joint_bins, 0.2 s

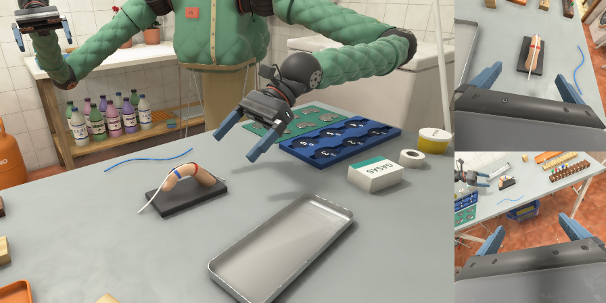R joints 37 41 -16 122 -110 77 3, 750 -210 243, 54 63 -55, 72 -69 -7, 110. L joints 53 63 -55 99 -98 38 -9, 896 388 83, 67 -49 -57, -59 -81 0, 110. Torso joints 606. Camera 1467 586 374, -83 -31 -45, -34 94 -2

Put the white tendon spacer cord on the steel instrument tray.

128 128 128 128 128 128 128 255 126 125 127 126 126 126 128 162 128
